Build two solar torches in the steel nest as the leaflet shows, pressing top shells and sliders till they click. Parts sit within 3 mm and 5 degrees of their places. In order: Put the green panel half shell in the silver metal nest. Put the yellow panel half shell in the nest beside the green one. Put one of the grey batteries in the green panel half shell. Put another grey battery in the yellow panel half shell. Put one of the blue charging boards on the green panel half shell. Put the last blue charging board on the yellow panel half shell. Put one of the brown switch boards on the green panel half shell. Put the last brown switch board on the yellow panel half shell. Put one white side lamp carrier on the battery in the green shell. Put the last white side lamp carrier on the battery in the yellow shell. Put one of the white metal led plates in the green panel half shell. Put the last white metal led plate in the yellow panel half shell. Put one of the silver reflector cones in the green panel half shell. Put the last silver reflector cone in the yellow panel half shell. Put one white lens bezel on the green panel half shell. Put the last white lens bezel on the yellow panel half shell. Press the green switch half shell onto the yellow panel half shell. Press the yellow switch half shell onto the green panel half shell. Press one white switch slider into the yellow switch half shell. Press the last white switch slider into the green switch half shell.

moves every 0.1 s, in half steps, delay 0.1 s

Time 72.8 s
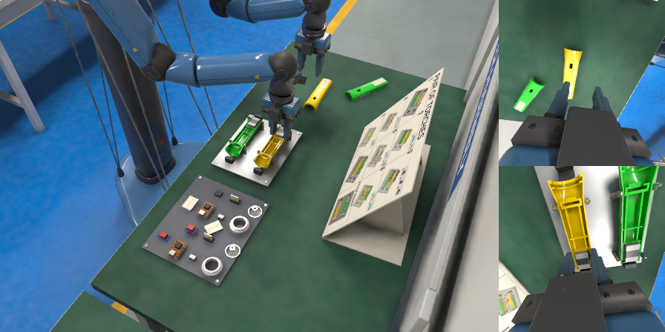C549 R516724478501600499412501548032e437668489 L541711533500600500412500548046e476674574

R495458493
R481452475
R461466448
R443484425
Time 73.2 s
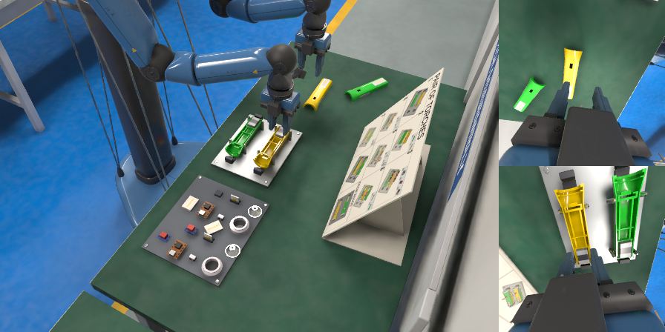C549 R515717475501600499412501548032e436669488 L541711533500600500412500548046e476674574

R437496416
R435502415
R435504415
R435502415499498502500
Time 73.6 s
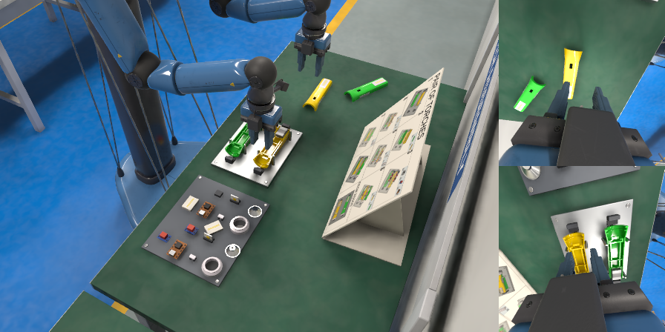C549 R501715458501600500412501548032e427672484 L541711533500600500412500548046e476674574

R437502416
R437502416
R435504415
R436504413
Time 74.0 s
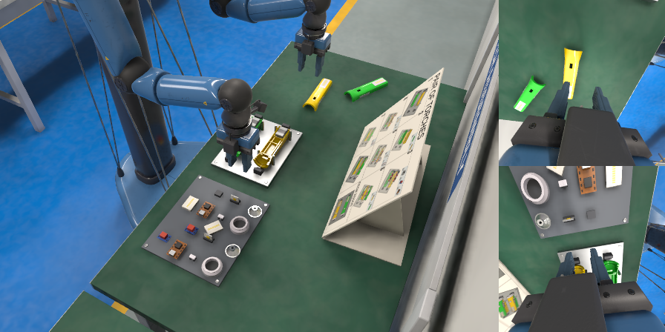C549 R485716437500600500412500547032e420673480 L541711533500600500412500548046e476674574

R436502413
R436502413
R436502413
R437504416
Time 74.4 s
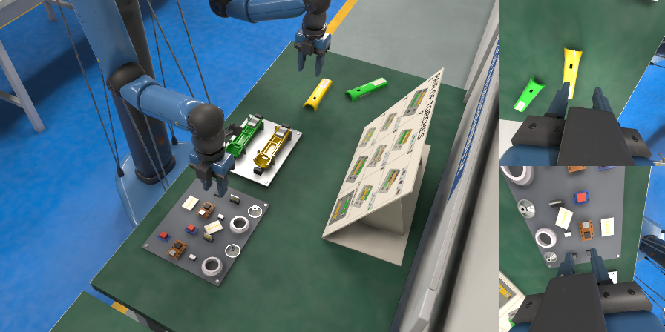C549 R470717417500600500412500547032e418672475 L541711533500600500412500548046e476674574

R440506417
R450514433
R470530461500498500500
R488530483
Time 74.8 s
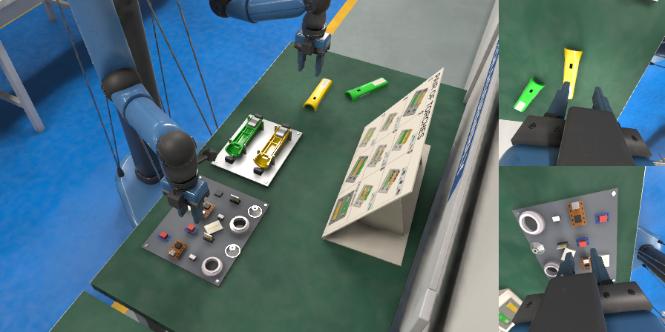C549 R459719402500600500412500547032e417671469 L541711533500600500412500548046e476674574

R495514496
R500502500
hold
hold
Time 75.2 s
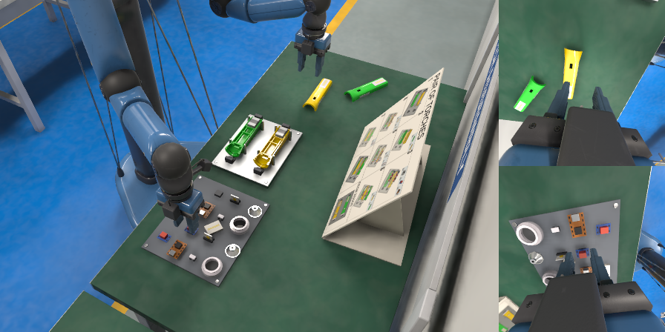C549 R457723400501600500411500546032e417671468 L541711533500600500412500548046e476674574

R504516506500504500495
R507532512500506500500
R506532510500504500500
R502524505
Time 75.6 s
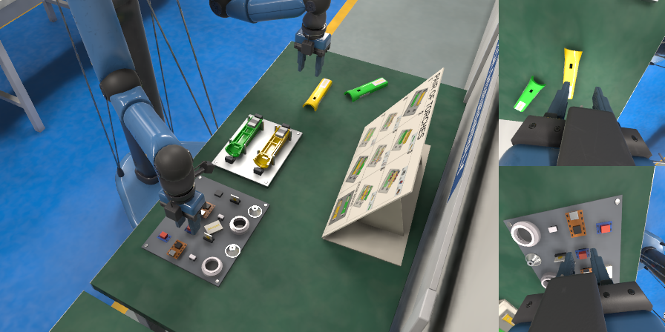C549 R458726401500600500412500548032e416671469 L541711533500600500412500548046e476674574

R499512502
hold
hold
hold
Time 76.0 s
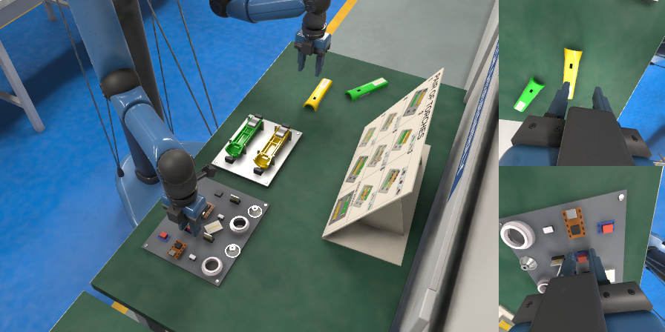C549 R458730402500600500413500549027e416671470 L541711533500600500412500548046e476674574

hold
R500500500500502500483
hold
hold
hold
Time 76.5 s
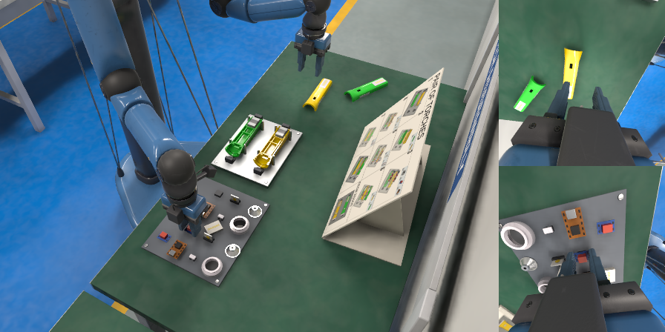C549 R458730402500600500413500549017e416671470 L541711533500600500412500548046e476674574

hold
hold
R500486500
R500464500500500500495
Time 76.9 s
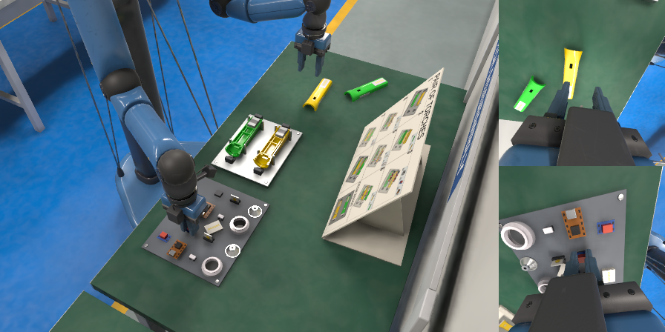C549 R458729402500600500413500549015e416671470 L541711533500600500412500548046e476674574

R501446503500500500504
R505438509
R513446529
R522464555
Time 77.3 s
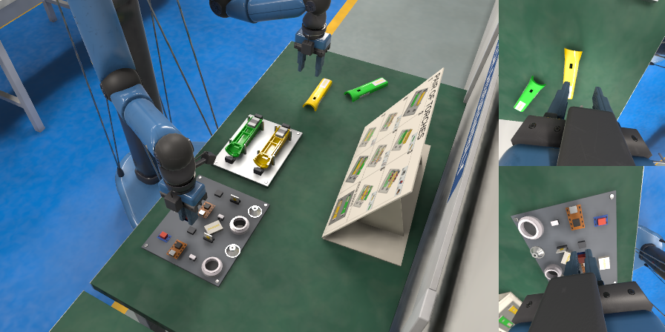C549 R459718403501600500413501549015e417671470 L541711533500600500412500548046e476674574

R531482578
R537496589500498500500
R537502592
R537504592
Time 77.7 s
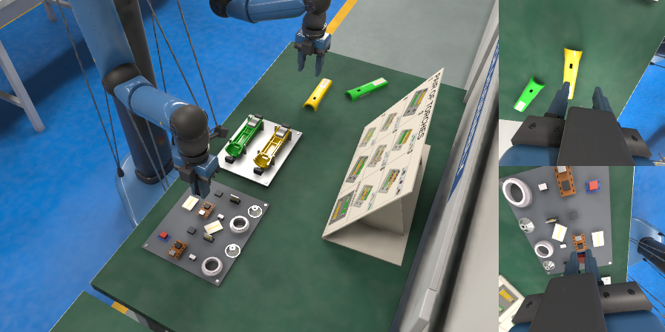C549 R468714423500600499413500549015e414674480 L541711533500600500412500548046e476674574

R537504592
R537504592
R539504593
R539504593
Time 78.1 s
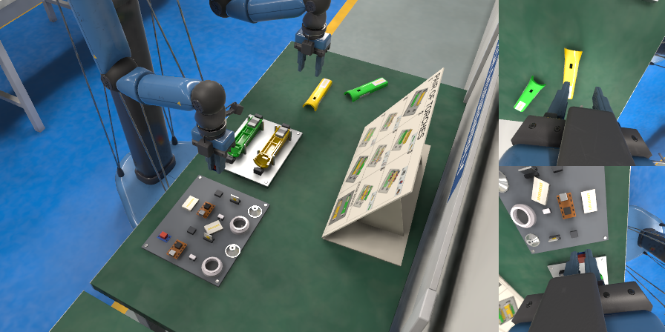C549 R476715444500600499413500549015e411675487 L541711533500600500412500548046e476674574

R537504592
R538504590
R539504588
R537504587
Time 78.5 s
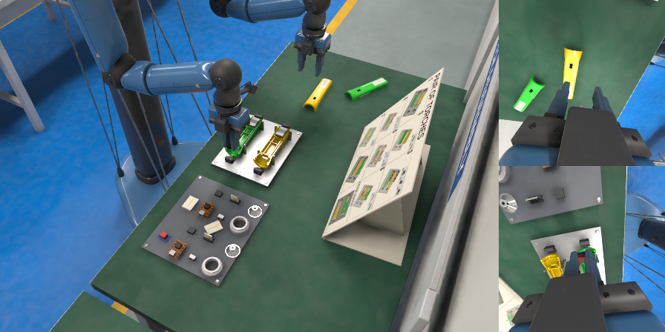C549 R484716461500600499413501549015e411675490 L541711533500600500412500548046e476674574

R532504576
R526502557
R516500535
R506500514
